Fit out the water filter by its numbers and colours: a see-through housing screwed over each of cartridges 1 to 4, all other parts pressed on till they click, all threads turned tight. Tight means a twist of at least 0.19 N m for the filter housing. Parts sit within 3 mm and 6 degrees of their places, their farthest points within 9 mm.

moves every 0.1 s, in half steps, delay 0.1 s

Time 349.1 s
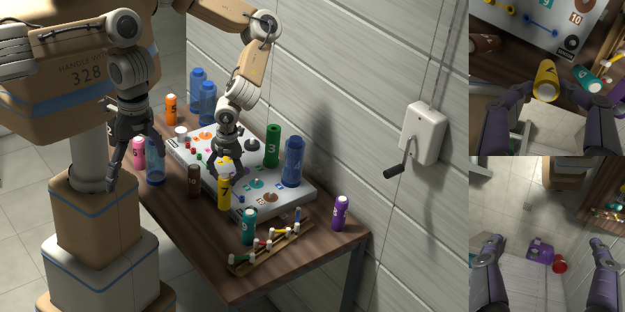C538 R459719516500600500560500580126t500426646i500574647e409644496 L505813626500600500589500455032t500524645i500476645e524715668

L504494607502462501500
L504494607502462501500
L504494607500462500500
L502492606500462500500
L502492606500460500500
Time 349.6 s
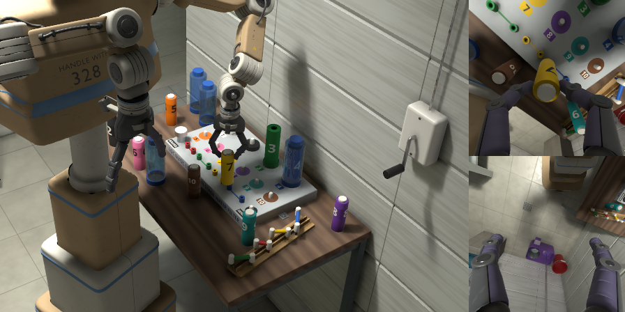C538 R459719516500600500560500580126t500426646i500574647e409644496 L506813653500600500599500489032t500524645i500476645e518707695

L503494604500460500500
L505496605500460500500
L503496596500462500500
L502498583501462498500
L500502562501466498500
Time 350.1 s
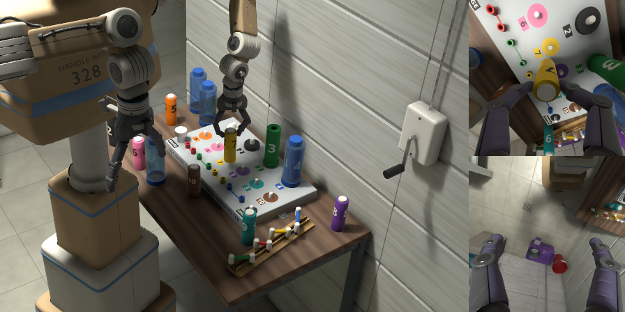C538 R459719516500600500560500580126t500426646i500574647e409644496 L508812680499600500597500524031t500524645i500476645e509695712

L500504539500474500500
L498502516500486500500
L496498505
hold
hold
